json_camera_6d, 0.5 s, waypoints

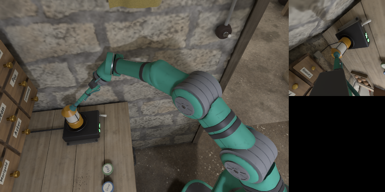R -331 56 889, -69 59 42, 72 61 32, 0. Camera 929, -1 -60 -80
{"arm": {"position": [-0.331, 0.056, 0.889], "rotation": [0.070, -0.521, 0.851, 0.724, 0.613, 0.316], "gripper": 0.000}}

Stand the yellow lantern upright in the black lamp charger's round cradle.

{"arm": {"position": [-0.332, 0.060, 0.894], "rotation": [0.070, -0.521, 0.850, 0.724, 0.613, 0.316], "gripper": 0.040}}
